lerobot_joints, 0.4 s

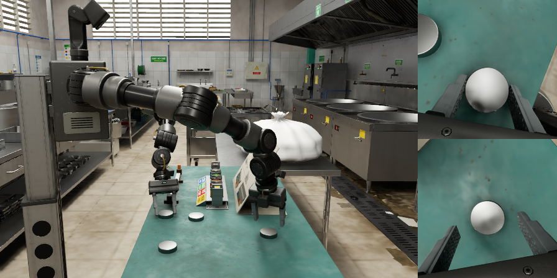R joints 83 48 -116 64 -46 14 -108, 610 -468 60, 20 17 -97, 65 -76 0, 80. L joints 72 -13 -119 90 -34 -20 -91, 322 -194 17, -4 -50 -87, -100 8 0, 57. Torso joints 824. Base. Camera 57 -1423 543, 33 92 -19, 94 -34 0
{"right_j1.pos": 83.5, "right_j2.pos": 48.0, "right_j3.pos": -115.9, "right_j4.pos": 64.4, "right_j5.pos": -45.6, "right_j6.pos": 13.9, "right_j7.pos": -107.9, "right_grip.pos": 73, "left_j1.pos": 71.9, "left_j2.pos": -13.0, "left_j3.pos": -119.0, "left_j4.pos": 90.4, "left_j5.pos": -33.6, "left_j6.pos": -20.1, "left_j7.pos": -91.1, "left_grip.pos": 52, "t1.pos": 824.0, "forward.pos": 0.0, "left.pos": 0.0, "turn_left.pos": 0.0}

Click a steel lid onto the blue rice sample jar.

{"right_j1.pos": 83.5, "right_j2.pos": 47.9, "right_j3.pos": -115.9, "right_j4.pos": 64.5, "right_j5.pos": -45.7, "right_j6.pos": 13.8, "right_j7.pos": -107.8, "right_grip.pos": 73, "left_j1.pos": 79.2, "left_j2.pos": -8.1, "left_j3.pos": -114.4, "left_j4.pos": 100.4, "left_j5.pos": -38.2, "left_j6.pos": -19.5, "left_j7.pos": -85.8, "left_grip.pos": 43, "t1.pos": 824.0, "forward.pos": -0.1, "left.pos": 0.0, "turn_left.pos": 0.0}
